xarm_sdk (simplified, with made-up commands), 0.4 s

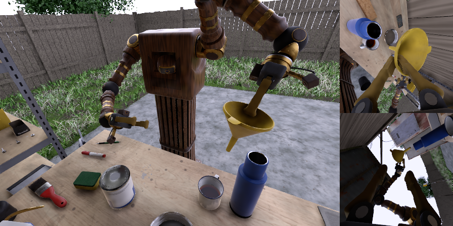R 526 107 279, 10 96 26, -73 25 -64, 45. L 467 447 373, 65 -26 -71, 74 2 67, 1. Camera 867 434 590, -74 -43 -52, -47 88 -6
right.set_servo_cartesian([525.7, 106.9, 279.2, -67.8, 46.2, 10.4])
right.set_gripper_position(381)
left.set_servo_cartesian([467.0, 446.6, 373.0, 136.9, 12.2, 80.7])
left.set_gripper_position(12)

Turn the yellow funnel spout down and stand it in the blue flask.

right.set_servo_cartesian([522.0, 90.3, 276.4, -67.7, 46.1, 10.7])
left.set_servo_cartesian([453.3, 498.1, 388.8, 143.0, 0.7, 81.6])
left.set_gripper_position(0)
